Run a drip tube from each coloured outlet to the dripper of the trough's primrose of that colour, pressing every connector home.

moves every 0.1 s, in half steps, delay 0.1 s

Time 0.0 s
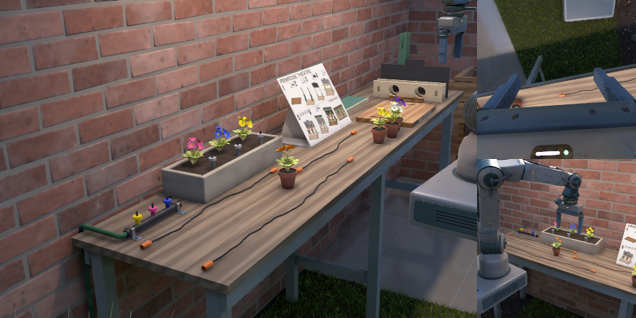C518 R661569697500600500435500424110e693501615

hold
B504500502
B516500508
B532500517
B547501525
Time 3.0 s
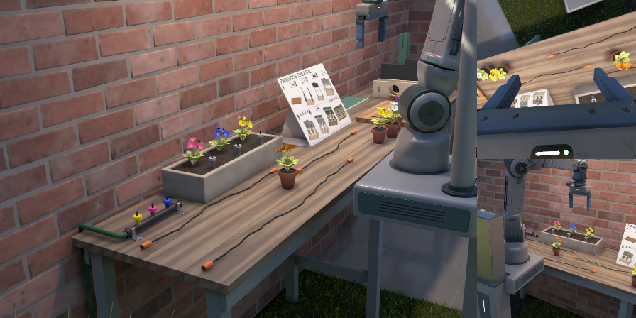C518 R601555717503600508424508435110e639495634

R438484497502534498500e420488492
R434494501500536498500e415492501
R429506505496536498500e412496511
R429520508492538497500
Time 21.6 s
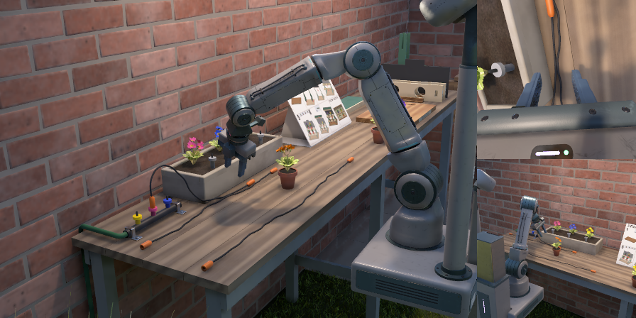C518 R494642671491589545576536445045e582558645

R532506556513474471500
R528508555513474471500
R527512551515474471500
R521514548515474471500
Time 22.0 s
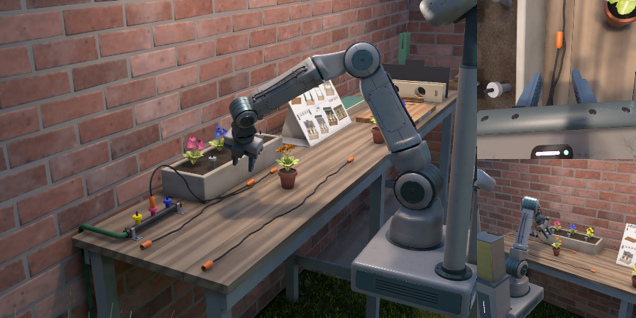C518 R500644683499585553590523464045e581559647

R516518542513474473500
R510522537513474473500
R507526529513476475500
R504530519510480479500
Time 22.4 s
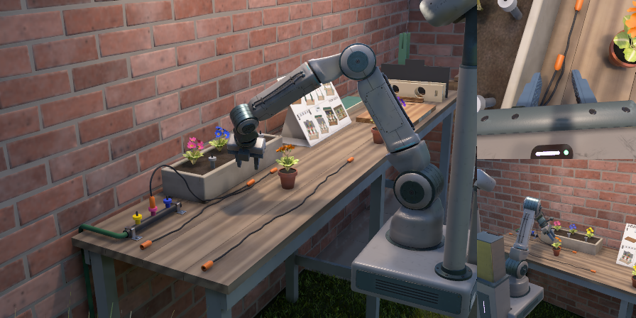C518 R503648691504579561598508483045e578561650

R503526508507488487500
R502514502
hold
hold
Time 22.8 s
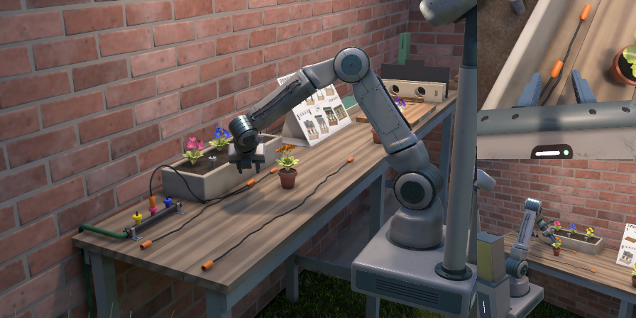C518 R503652692506576564600500490045e576563650

hold
R500500500
R504502515500494500462
R510506539500484500500
R516516562500476500500
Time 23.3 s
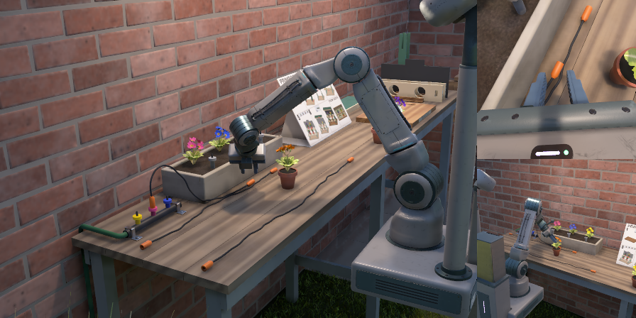C518 R505653697502576565600500497004e578562651

R517528570498472500500
R514538562498476500500
R511542547500484500500
R507542531e493512525
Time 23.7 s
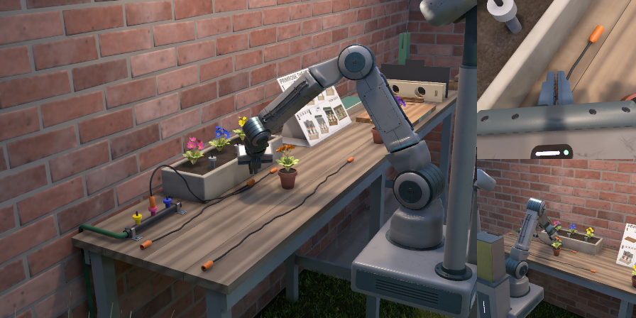C518 R507659708493577564599500511004e580562655

R504536517
R503528506
R502516500
R504508498500504500522
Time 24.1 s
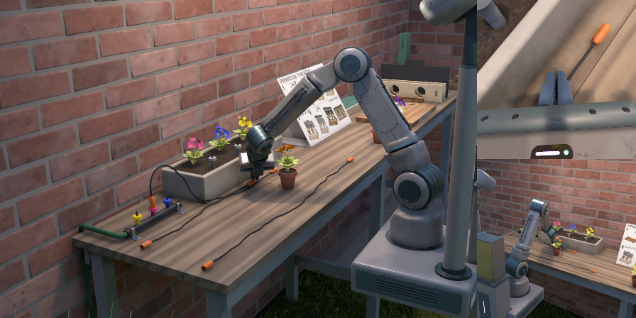C518 R508665710493576564599500512004e578564658

R511502495500512502500
R513502493500520500528
R511502493500522500500
R507502495500516500505
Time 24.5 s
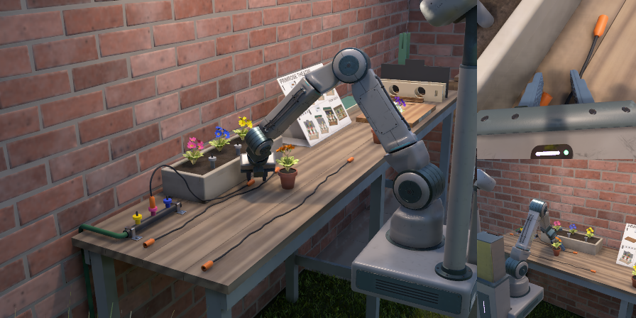C518 R510665709500576565600500499045e577565658

hold
R499502492498504500500
R490502481498506500500
R481502470500508500500
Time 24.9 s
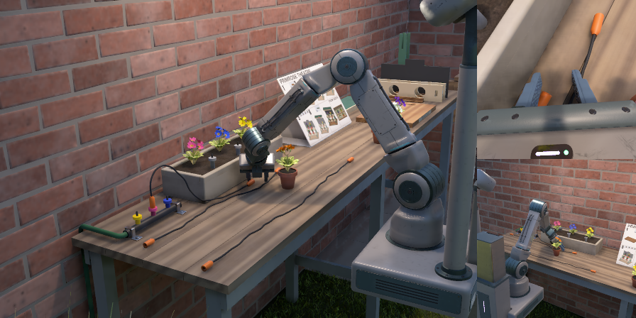C518 R510665708503577564600500496045e576565658

R476500463500508500500
R479502468
R484504476
R491504487
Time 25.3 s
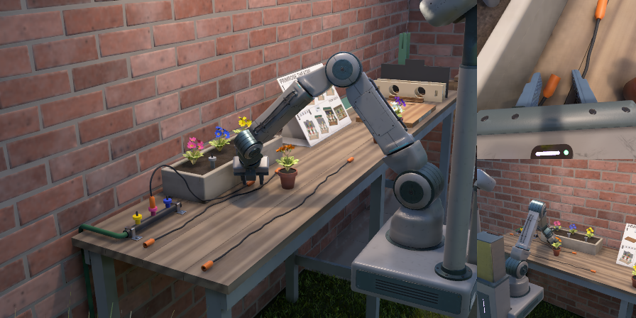C518 R506665702505576565600500491045e572567656

R493504491
hold
R498504496498498500460
R498504498498498500460
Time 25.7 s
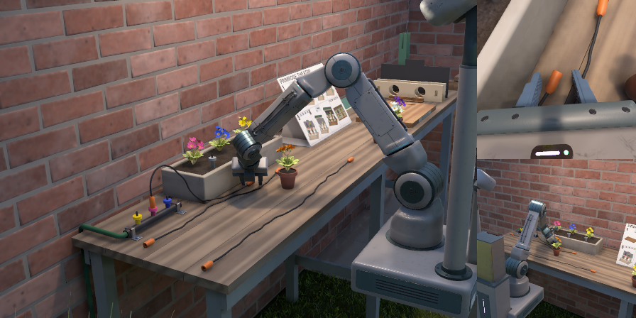C518 R505665701505576565600500492037e572567656

R498504498498500500463
hold
hold
hold
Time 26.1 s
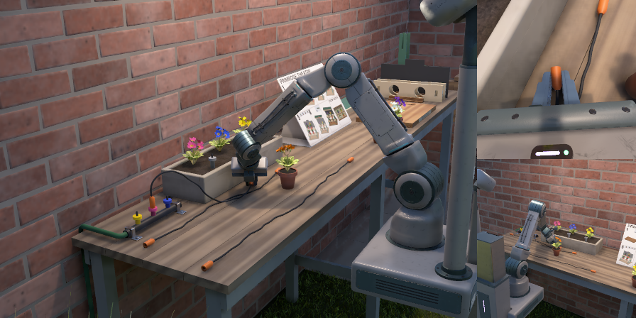C518 R505665701505576564600500492015e571567656

hold
hold
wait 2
R500492500498502504500
R500476500495506508500
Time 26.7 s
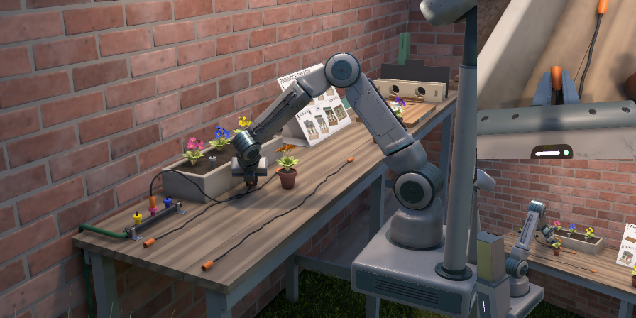C518 R505665700505577564600501491015e572567656

R502454500492514515500
R498442496490520521500
R493442471487524525500
R487448448487526527500
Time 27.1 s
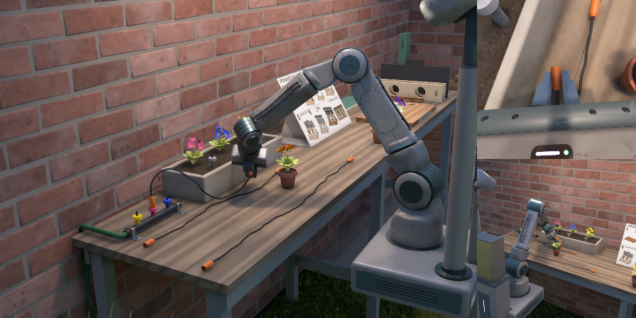C518 R505655699502581558597513479015e578562654

R484452438487526527500
R486456442487526527500
R487462452485528529500
R488464461485528529500
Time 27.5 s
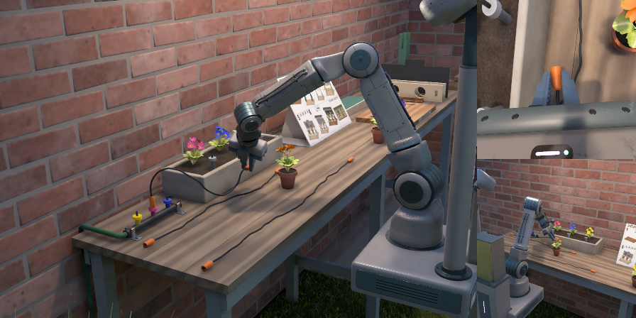C518 R501645686495587550585530457015e583558648

R485466468485528529500
R485468472487526527500
R482472478487526527500
R484474482487526529500
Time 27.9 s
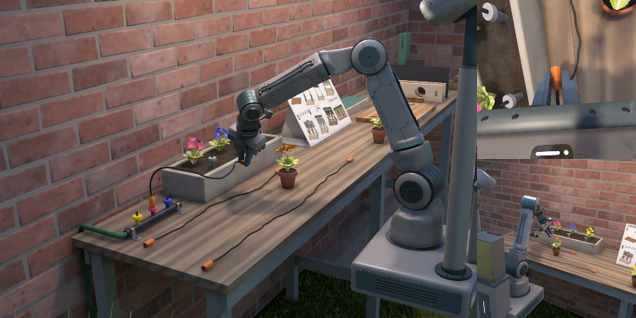C518 R498639681487589543569540439015e587556645

R483474488485526529500
R483474490485526529500
R481478494485526529500
R480478496487526529500
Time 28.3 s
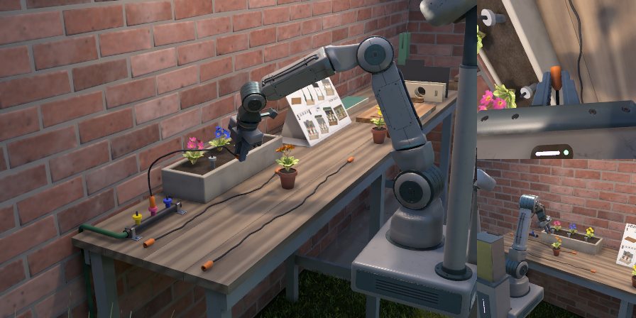C518 R494634679476590537547544424015e591554644

R482478498487528527500
R482480502487528527500
R479482504485526529500
R479482504487526529500
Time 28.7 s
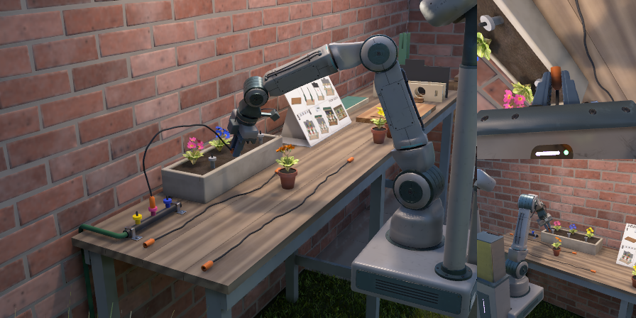C518 R491631679467588535526544414015e593554643

R481482504487526529500
R479484506487526529500
R481486508485526529500
R479486510485526529500
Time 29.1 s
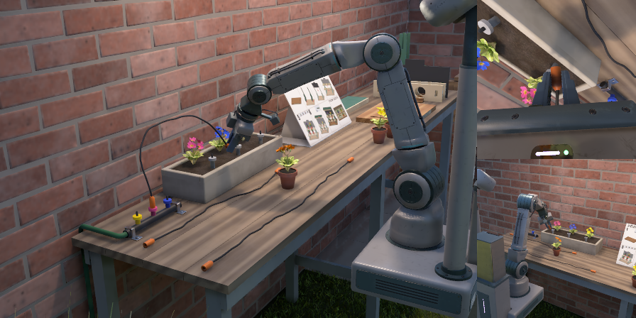C518 R487628680456583534501538408015e595553642

R479488510487526529500
R479488510487526529500
R479492510487526527500
R479494512485528527500
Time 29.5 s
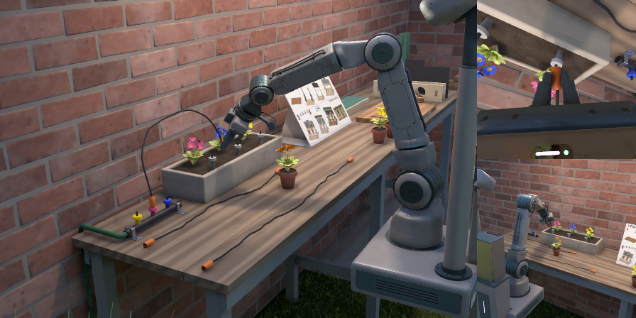C518 R482625683446576535475525407015e595553641

R478498514485528529500
R478500514487526529500
R478502514487526529500
R476506514487526527500
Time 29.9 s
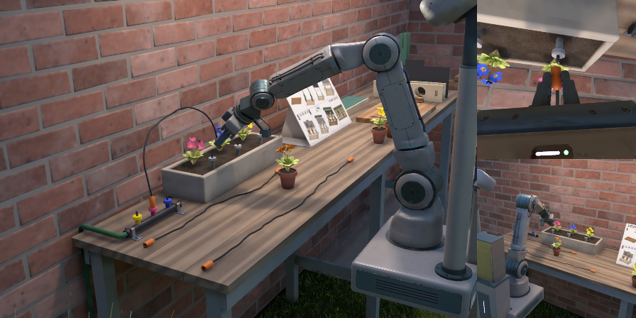C518 R478625685438568539454509412015e593553640

R476514516490522523500
R478518516492516517500
R487512511495508510500
hold
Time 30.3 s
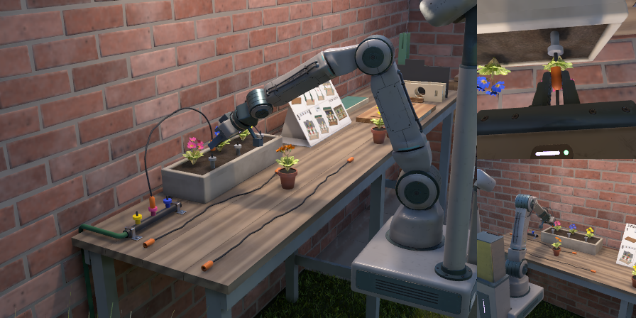C518 R474628688435564542446500416015e589554638

R500498500
hold
hold
R498506500
R498514498500502500500
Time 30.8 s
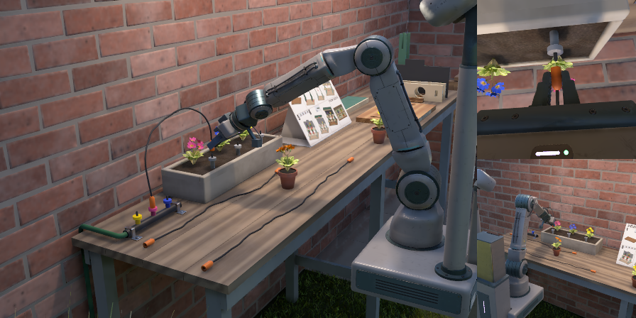C518 R474628688435564542446500416015e588554638

R498518498
R498516500
R500518502
R500524502
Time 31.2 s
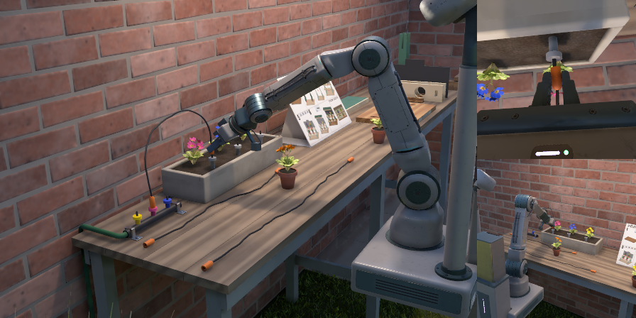C518 R473631688436564542445500417015e586555637

R500532500498500498500e487506509
R498544500497500494500e484510514
R498546502495500491500e482510516
R496552502
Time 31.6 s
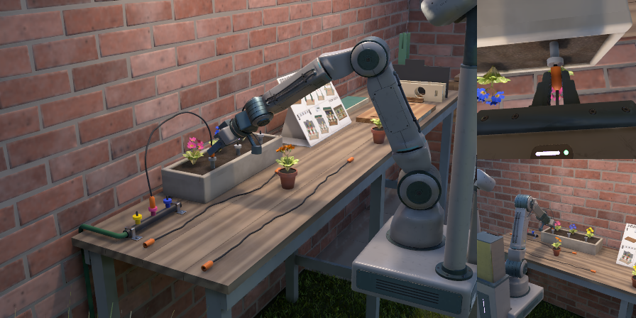C518 R474634688435564542445500416015e585556638

R496548502495500491500
R496542502
R498530502497500494500
R498514500498500496500
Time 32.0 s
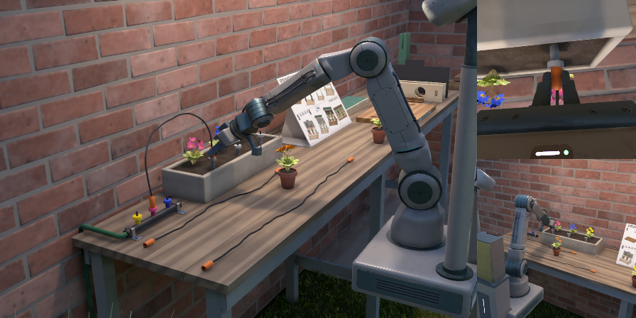C518 R474634688435563542445500416015e585556638

R498504500
R498496500500500498500
R498494500
hold
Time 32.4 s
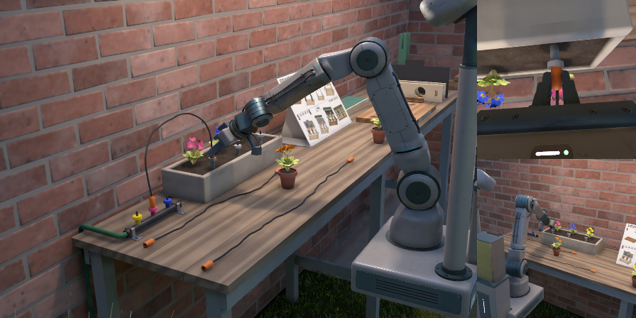C518 R474634688436564542445500417015e586556638

hold
R498494500500500502515
hold
hold
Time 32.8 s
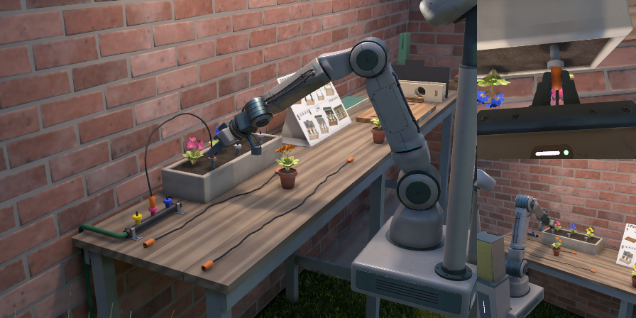C518 R474633688436564542445500417030e586555638

hold
R502500500
R511498493496502500500
R524496486492506499500
R539490476484512498500
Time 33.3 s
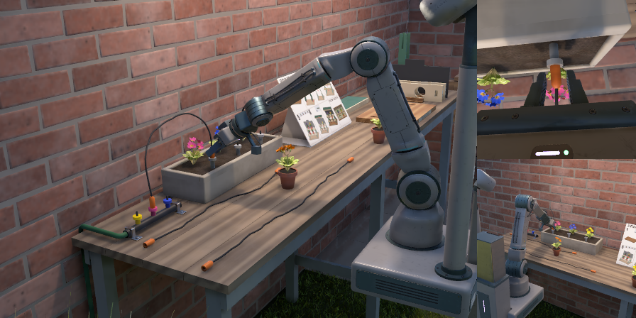C518 R475633687436565542444498417030e588555638

R548486467478518498500
R542486460472522497500
R531488455468524495500
R517494452466524494500
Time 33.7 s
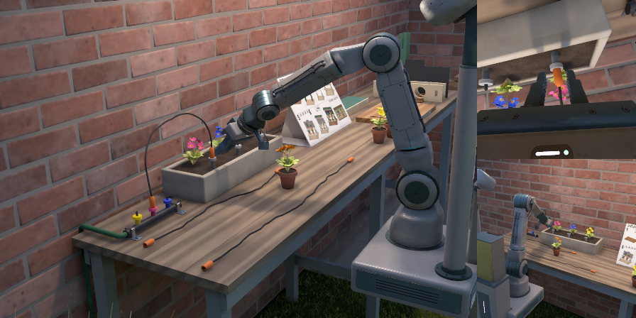C518 R484630679444573538432485428030e595552636

R506496448468524497500
R496500443468524497500
R488504442468526497500
R482506440468526497500
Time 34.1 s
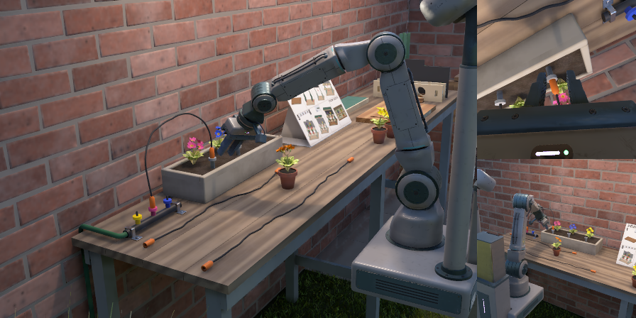C518 R484630668451582529421472446030e594552636

R477506437468524497500
R471508437468524497500
R467510436468524497500
R463512434468524497500
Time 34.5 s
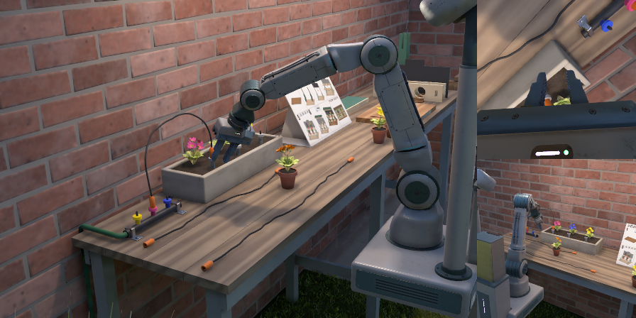C518 R478632655457589518412464467030e587555636

R461510431468524497500
R457510431468526497500
R455512433468526499500
R455516435468524499500
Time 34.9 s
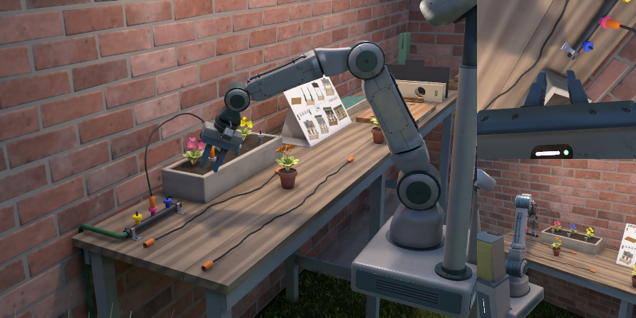C518 R470634641461592505408462492030e578559636

R455514435468524499500
R453514435468524497500
R453516435468524497500
R452516437468524497500
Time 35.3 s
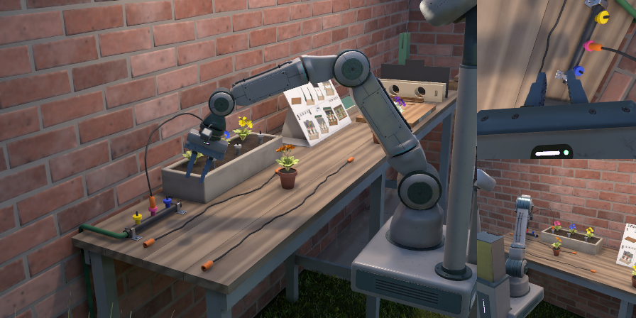C518 R461636630463593493408464513030e568564636

R454516437468526499500
R454518439468526499500e459532506
R456518443468524499500e461532508
R457518449466524496500
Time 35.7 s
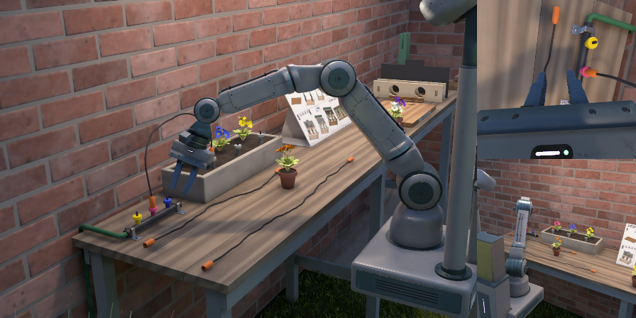C518 R452640617462590479411471536030e560571636

R461520450466524498500
R465522454468524499500
R468524458468524497500
R472524463468526497500
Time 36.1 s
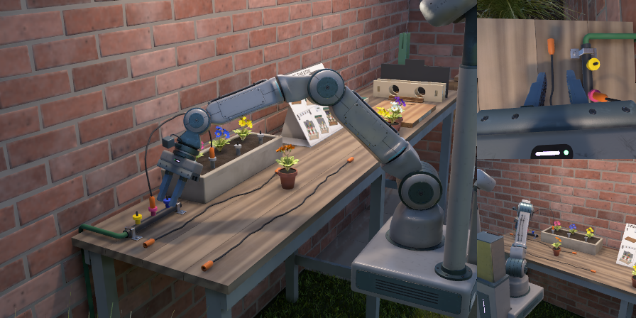C518 R444644608459585466419483556030e553576637

R477528471470524499500
R486530482474520499500
R491530491480514498500
R497522494490508499500
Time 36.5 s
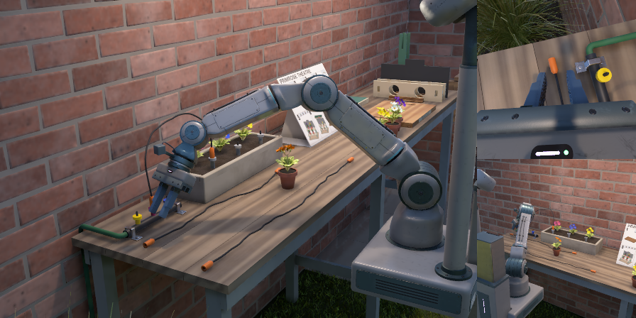C518 R440650602455578456428497570030e550580639

hold
hold
R502498500500500500500
hold
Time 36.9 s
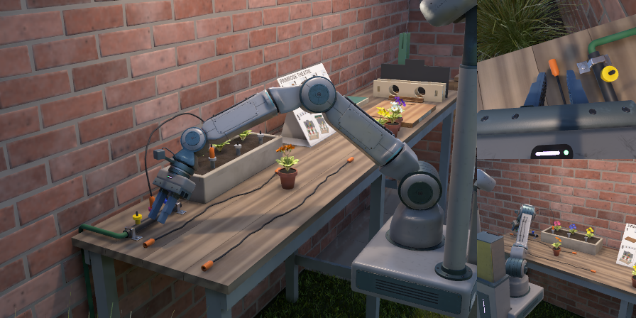C518 R440652602454577455430500572030e550580639

R497506494
R486520482500498500500
R479536472
R479546472500498500500
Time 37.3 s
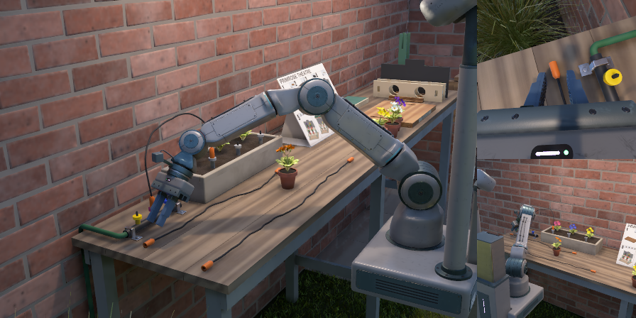C518 R438655599454577455429500571030e547583638

R484546476
R486542484
R491534489
R494524495
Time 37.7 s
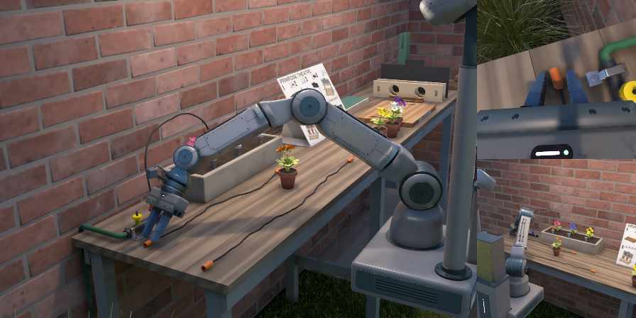C518 R435665595454577455429500571030e543589636

R498514498
hold
hold
R500504500500500500470
hold
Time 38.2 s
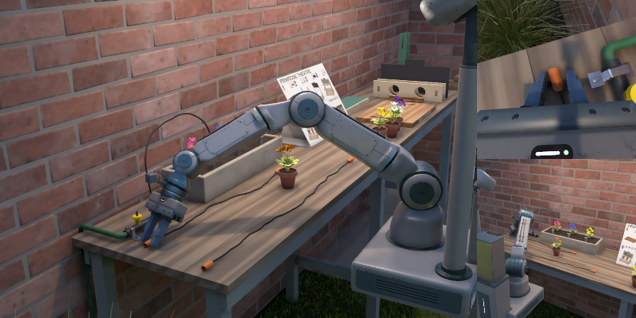C518 R434665595454576455429500571028e542589636

hold
hold
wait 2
R500492502504496500500
R500476502508494501500
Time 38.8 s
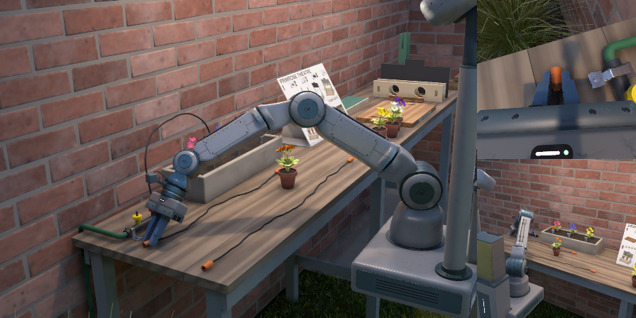C518 R435665595455577455429499570015e542589636

R500454502516488502500
R502442498522484502500
R508444481528480503500
R517450458530478503500
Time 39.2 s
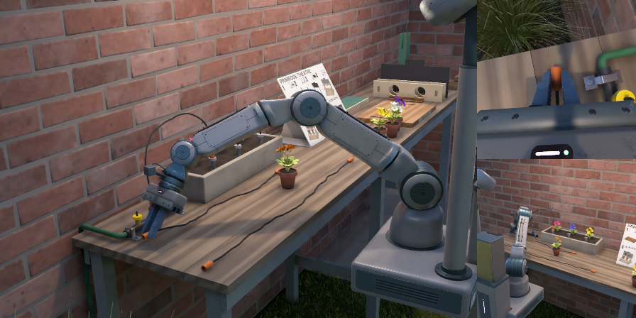C518 R435655594458582461422489562015e544586630

R525458434530476503500
R531464421530476503500
R536472411530476503500
R538474404530478503500
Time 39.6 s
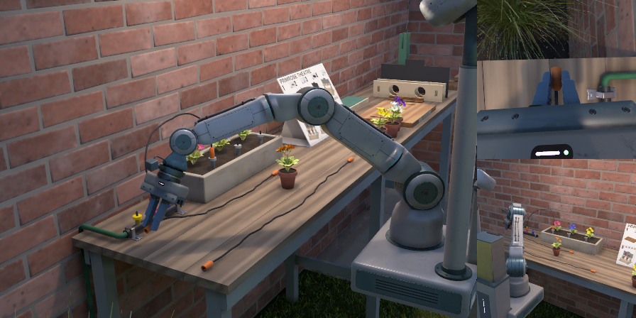C518 R440649581461587471414477546015e548582617

R540478404530478503500
R540480406530476503500
R537486415530476503500
R536488425530478503500
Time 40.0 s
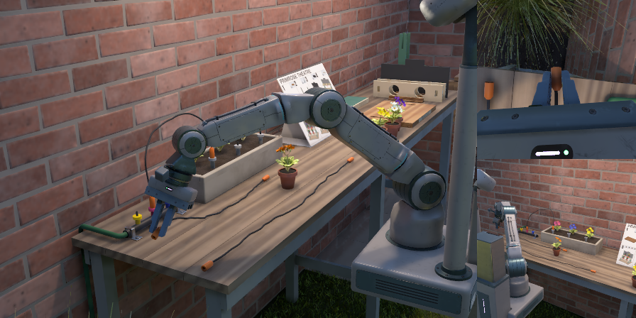C518 R448644562463591483409468526015e551582603

R534490447530478503500
R530488467530478503500
R522492500530476501500
R515492528530476501500
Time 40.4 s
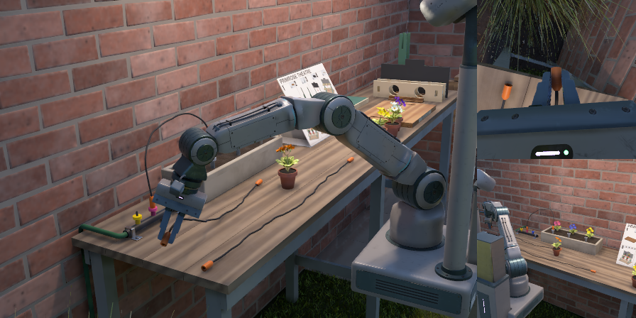C518 R455642553462593499407462501015e555582595

R510494561530476503500e516476518
R505494581530478503500e519468528
R502496599530478503500e518466534
R496496610530478503500
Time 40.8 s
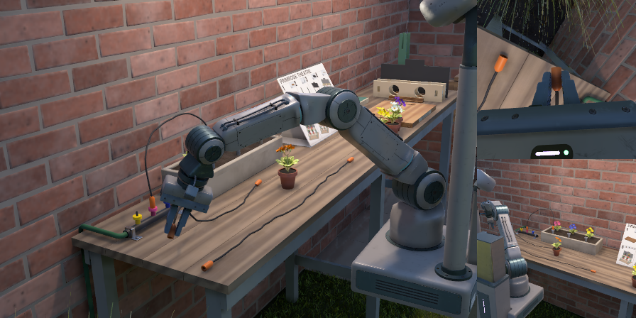C518 R456641565460591510409462481015e558577599

R495498618530476503500
R491496622530476503500
R489498624530478503500
R487498623530478503500
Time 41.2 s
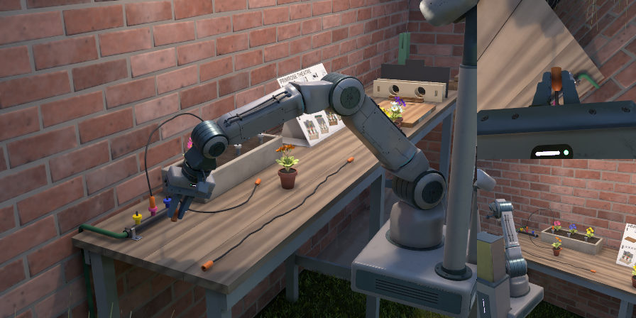C518 R454641588455587521415466459015e562571607

R485500623530478503500
R485500621530476503500
R481502621532476503500
R479502620532478503500
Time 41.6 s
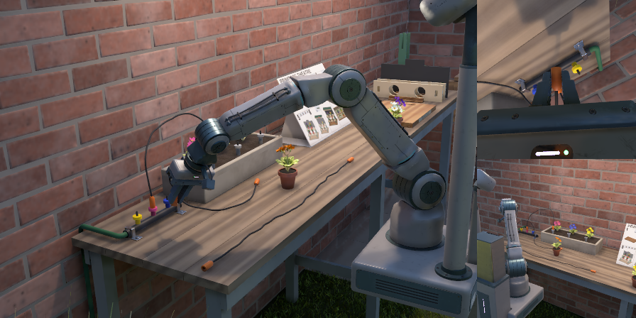C518 R451641616448579532425477438015e564568614

R478506614530478503500
R477508606530478503500
R476508592530476503500
R474512574528478503500
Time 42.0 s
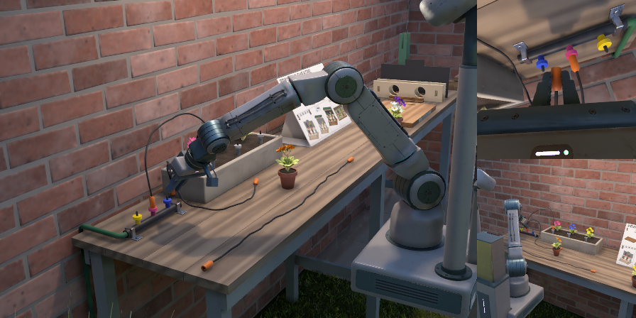C518 R446642638441571540437490423015e563568618

R473514549524482503500
R475516526518486504500
R485512508510492503500
hold
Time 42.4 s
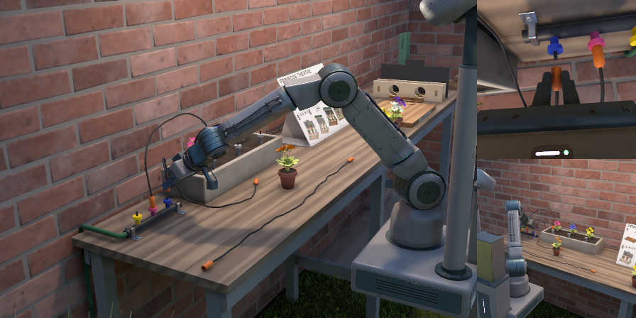C518 R442645644436564542445500417015e559571617

hold
hold
hold
hold
